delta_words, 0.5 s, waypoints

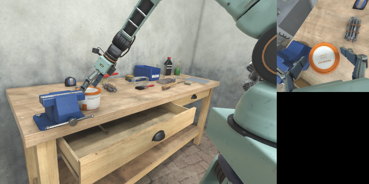R -227 216 701, -55 83 7, 14 1 99, 130. Camera 1195, 3 29 96, 100 -9 0

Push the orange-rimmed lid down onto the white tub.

R right 4 up 24 near 1
